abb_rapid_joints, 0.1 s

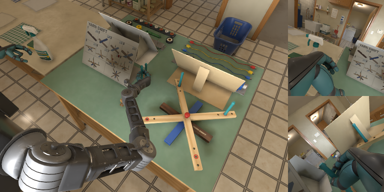R joints 40 32 -68 80 142 43 0, 708 -138 933, 76 60 -24, 62 -79 0, 10, tips 15 33 124, 24 58 125, 6 58 125, -10 43 56. L joints -28 30 45 120 77 -61 27, 417 461 1031, 38 -67 -64, -87 -49 0, 50, tips 15 -14 124, 24 -80 126, 7 -80 125, -10 -40 66. Torso joints 574. Base. Camera 61 -511 1751, 50 28 -82, 48 -87 0
T_ROB_R: MoveAbsJ [39.9,31.6,-67.8,79.6,141.7,43.4,0.2], vmax, fine, tool0;
T_ROB_R: g_MoveTo 9.5;
T_ROB_R: Set_thumb [15.1,33.3,124.2];
T_ROB_R: Set_index [23.6,57.6,125.3];
T_ROB_R: Set_middle [5.7,58.0,125.0];
T_ROB_R: Set_ring [-10.1,42.9,55.7];
T_ROB_L: MoveAbsJ [-28.2,29.9,44.6,120.1,76.6,-60.6,27.5], vmax, fine, tool0;
T_ROB_L: g_MoveTo 50.2;
T_ROB_L: Set_thumb [14.9,-14.4,124.3];
T_ROB_L: Set_index [23.6,-79.6,125.5];
T_ROB_L: Set_middle [6.7,-79.6,125.3];
T_ROB_L: Set_ring [-9.9,-40.5,65.8];
Set_torso [573.6];
Set_base [0.0,0.0,0.0];

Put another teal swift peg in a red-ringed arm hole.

T_ROB_R: MoveAbsJ [37.0,39.5,-66.3,89.4,143.8,47.2,-0.9], vmax, fine, tool0;
T_ROB_R: g_MoveTo 0.0;
T_ROB_R: Set_thumb [16.0,43.4,121.1];
T_ROB_R: Set_index [22.9,53.2,123.9];
T_ROB_R: Set_middle [5.5,54.2,123.2];
T_ROB_R: Set_ring [-10.0,42.4,56.2];
T_ROB_L: MoveAbsJ [-28.2,29.9,44.5,120.1,76.5,-60.5,27.4], vmax, fine, tool0;
T_ROB_L: Set_thumb [15.0,-14.4,124.3];
T_ROB_L: Set_index [23.7,-79.9,125.5];
T_ROB_L: Set_middle [6.7,-79.5,125.3];
T_ROB_L: Set_ring [-9.9,-40.5,65.9];
